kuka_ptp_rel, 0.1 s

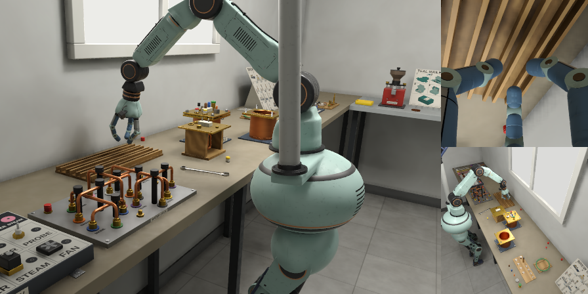R joints -7 39 92 -3 33 14, 587 66 924, 20 0 -98, 98 -8 20, 30, tips 0 -23 147, 20 11 147, -20 11 147. Torso joints 304. Base. Camera -361 1116 1306, 45 -85 -28, -88 -48 5

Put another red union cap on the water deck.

PTP_REL {A1 2.34, A2 0.77, A3 -1.23, A4 1.16, A5 -0.12, A6 -3.71}
GRIP(29.9)
